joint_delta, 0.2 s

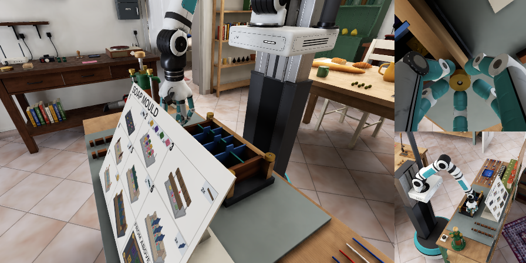R joints -13 45 110 0 25 103, 535 108 112, 0 0 -100, 1 -100 0, 31, tips 0 -24 146, 22 -8 146, 15 19 146, -13 18 146, -22 -7 146. Torso joints 781. Base. Camera 782 674 441, -43 -74 -52, -86 50 0

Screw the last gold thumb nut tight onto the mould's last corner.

R500501501500498240502t500500500i501500500m500500501r499501500l499499500 B500500500
